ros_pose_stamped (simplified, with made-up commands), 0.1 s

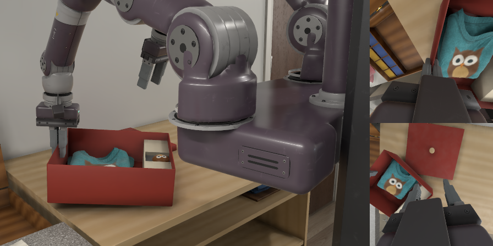R 537 -157 244, 38 6 -92, 19 -98 1, 59. L 578 133 106, 9 4 -99, -69 -71 -9, 8. Base. Camera -289 669 456, 62 -73 -28, -77 -64 -2
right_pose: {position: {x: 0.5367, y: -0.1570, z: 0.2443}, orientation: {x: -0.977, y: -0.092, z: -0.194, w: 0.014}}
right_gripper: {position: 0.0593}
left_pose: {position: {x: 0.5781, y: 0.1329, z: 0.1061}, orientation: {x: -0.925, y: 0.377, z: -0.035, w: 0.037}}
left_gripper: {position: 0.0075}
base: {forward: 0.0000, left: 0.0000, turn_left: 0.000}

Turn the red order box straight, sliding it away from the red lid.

right_pose: {position: {x: 0.5367, y: -0.1571, z: 0.2443}, orientation: {x: -0.977, y: -0.092, z: -0.194, w: 0.014}}
left_pose: {position: {x: 0.5649, y: 0.1464, z: 0.1055}, orientation: {x: -0.940, y: 0.337, z: -0.029, w: 0.037}}
left_gripper: {position: 0.0068}
base: {forward: 0.0000, left: -0.0001, turn_left: 0.000}
